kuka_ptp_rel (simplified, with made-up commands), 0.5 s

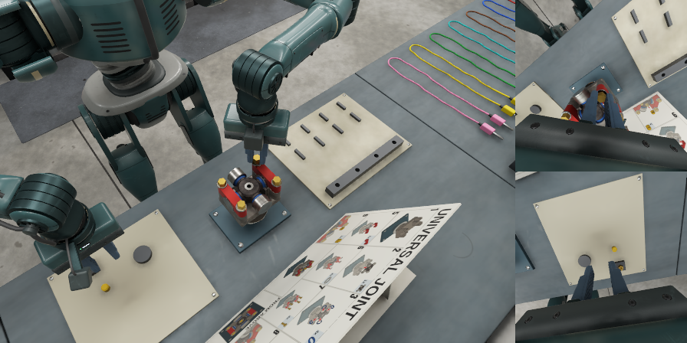R joints 105 62 -110 110 94 -81 47, 429 -291 117, 1 0 -100, 0 -100 0, 27. L joints 90 22 -85 97 -90 95 -154, 445 46 158, 0 0 -100, 74 67 0, 14. Torso joints 427. Base. Camera 761 -211 716, -43 35 -83, 62 78 1

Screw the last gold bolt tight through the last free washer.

R: PTP_REL {A1 0.13, A2 -0.03, A3 0.08, A4 -0.05, A5 0.14, A6 -0.18, A7 -0.03}
L: PTP_REL {A1 1.05, A2 0.23, A3 -1.25, A4 0.47, A5 0.45, A6 -1.19, A7 36.46}
L: GRIP(28.9)
SET_torso({t1 -1.4})
